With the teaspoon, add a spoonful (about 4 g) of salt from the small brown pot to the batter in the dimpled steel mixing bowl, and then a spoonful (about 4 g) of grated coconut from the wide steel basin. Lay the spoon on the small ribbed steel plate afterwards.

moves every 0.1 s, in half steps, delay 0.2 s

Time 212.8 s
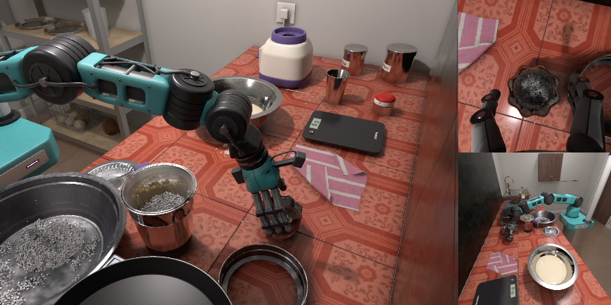C536 R529624373543590491480500402105t500439621i519559623m500559623r481559623

R448424511
R432422513499500498500
R424424516
R421422518499500498500
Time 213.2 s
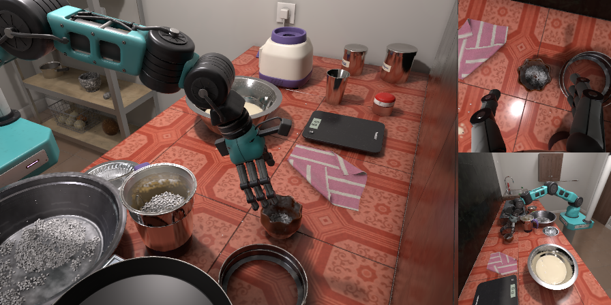C536 R521607375544589491480500402105t500439621i519559623m500559623r481559623

R423428517
R428432515
R438440513500500500500
R456458509
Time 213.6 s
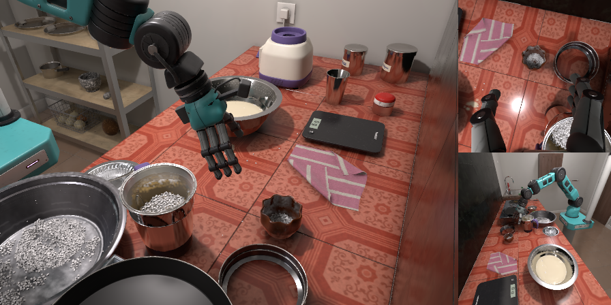C536 R504591379545589490480500402105t500439621i519559623m500559623r481559623

R474476506
R488490503
hold
hold
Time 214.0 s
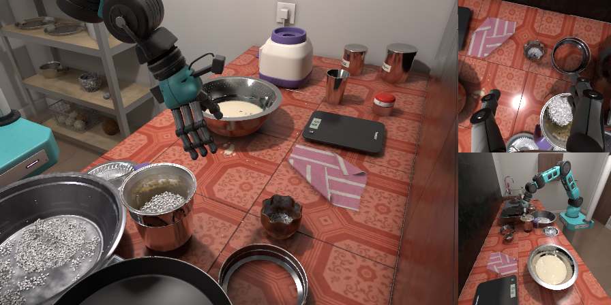C536 R496583380546588490480500402105t500439621i519559623m500559623r481559623

hold
hold
hold
hold
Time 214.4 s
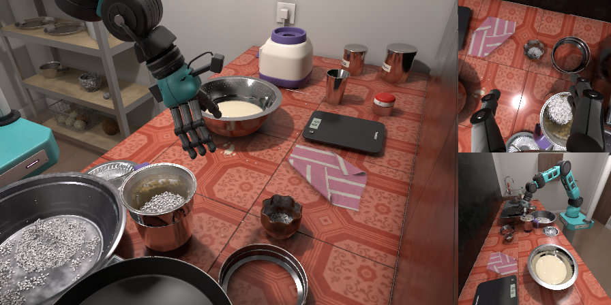C536 R496582380545589490480500402105t500439621i519559623m500559623r481559623

hold
hold
hold
hold
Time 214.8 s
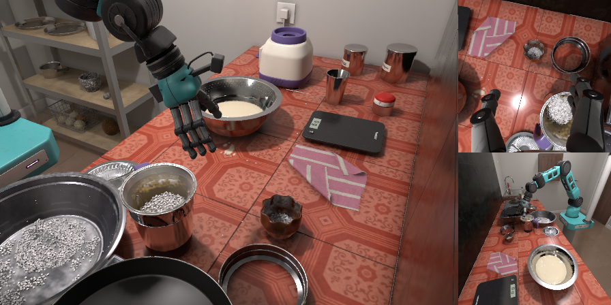C536 R496582380545589490480500402105t500439621i519559623m500559623r481559623

hold
hold
hold
hold
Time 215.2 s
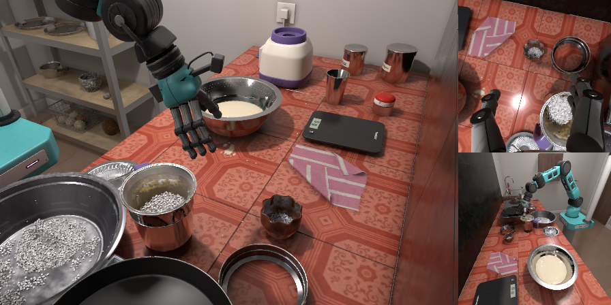C536 R496582380545589490480500402105t500439621i519559623m500559623r481559623

hold
hold
hold
hold
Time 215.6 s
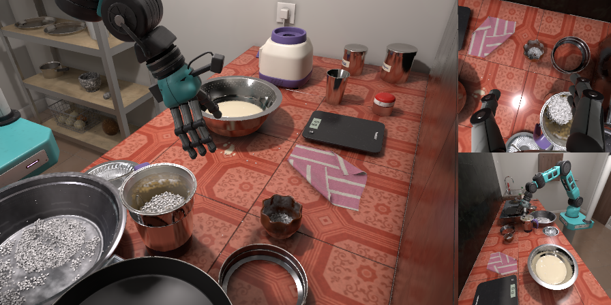C536 R496582380545589490480500402105t500439621i519559623m500559623r481559623

hold
hold
hold
hold
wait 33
done
